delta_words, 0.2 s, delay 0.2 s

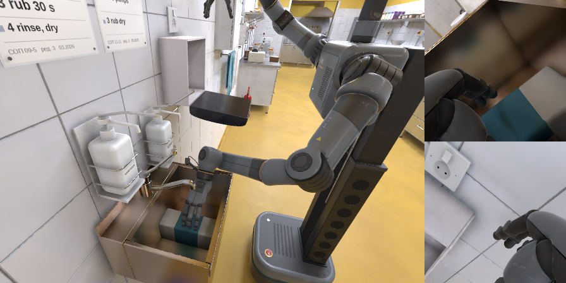R 27 -48 1046, 0 100 0, -97 0 24, 96, tips 17 -13 122, 29 106 123, 6 107 125, -18 107 121. L -51 608 483, -5 100 -5, 29 6 95, 96, tips 17 13 122, 29 -106 123, 6 -107 125, -18 -107 121. Camera 741, 2 52 86, 100 -4 0

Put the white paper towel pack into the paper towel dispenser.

R right 0 L left 11 down 4 near 13 ccw 3 tipright 1
